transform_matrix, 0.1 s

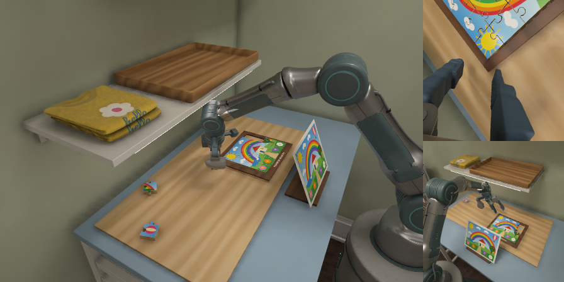R 656 152 54, 23 -30 -93, -67 64 -37, 57. Base. Camera 45 783 694, 60 -59 -54, -71 -70 -1
matrix: -0.707 -0.667 0.234 0.656 -0.705 0.644 -0.296 0.152 0.046 -0.375 -0.926 0.054; gripper: 0.057
base: 0.000 0.000 0.000

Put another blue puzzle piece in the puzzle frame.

matrix: -0.421 -0.869 0.259 0.671 -0.884 0.329 -0.331 0.199 0.202 -0.368 -0.907 0.049
